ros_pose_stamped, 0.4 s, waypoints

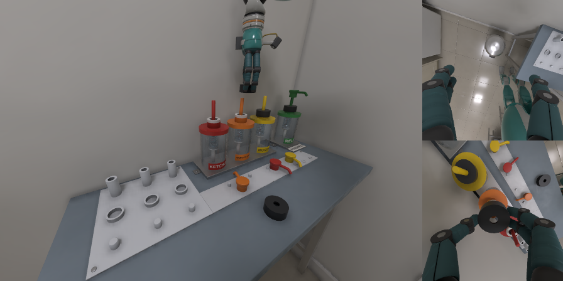R 443 -500 273, -1 0 -100, -68 73 1, 44, tips 0 -30 144, 12 32 146, -12 31 146. L 490 290 369, 0 0 -100, 0 -100 0, 126, tips 0 75 145, 12 -74 147, -12 -74 147. Base. Head -45 24. Camera 174 -65 296, 65 -64 -41, -70 -71 0
right_pose: {position: {x: 0.4430, y: -0.4996, z: 0.2734}, orientation: {x: 0.364, y: -0.931, z: -0.001, w: 0.005}}
right_gripper: {position: 0.0443}
right_thumb: {thumb_x: 0.0000, thumb_y: -0.0300, thumb_z: 0.1445}
right_index: {index_x: 0.0115, index_y: 0.0319, index_z: 0.1464}
right_middle: {middle_x: -0.0115, middle_y: 0.0309, middle_z: 0.1462}
left_pose: {position: {x: 0.4898, y: 0.2899, z: 0.3691}, orientation: {x: -1.000, y: 0.000, z: 0.000, w: 0.001}}
left_gripper: {position: 0.1261}
left_thumb: {thumb_x: 0.0000, thumb_y: 0.0751, thumb_z: 0.1454}
left_index: {index_x: 0.0115, index_y: -0.0741, index_z: 0.1465}
left_middle: {middle_x: -0.0115, middle_y: -0.0741, middle_z: 0.1465}
base: {forward: 0.0000, left: 0.0000, turn_left: 0.000}
head: {pan: -0.779, tilt: 0.418}

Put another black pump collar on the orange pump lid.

right_pose: {position: {x: 0.4516, y: -0.4898, z: 0.2498}, orientation: {x: 0.391, y: -0.920, z: -0.002, w: 0.001}}
right_gripper: {position: 0.0293}
right_thumb: {thumb_x: 0.0000, thumb_y: -0.0010, thumb_z: 0.1335}
right_index: {index_x: 0.0115, index_y: 0.0053, index_z: 0.1389}
right_middle: {middle_x: -0.0115, middle_y: 0.0054, middle_z: 0.1387}
left_pose: {position: {x: 0.4896, y: 0.2899, z: 0.3692}, orientation: {x: -1.000, y: 0.000, z: 0.000, w: 0.001}}
head: {pan: -0.777, tilt: 0.419}
